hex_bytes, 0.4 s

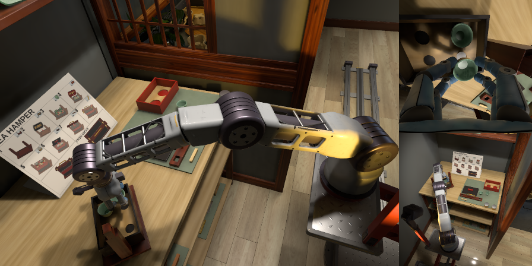R -343 748 453, -8 97 21, -37 -23 90, 31, tips 19 -22 147, 18 25 147, -18 25 146, -18 -22 147. Base. Camera 856, -7 72 69, 100 10 0

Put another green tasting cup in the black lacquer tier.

7FA7ED8DA800800800DEB800800800800800800800800800800800800800800800
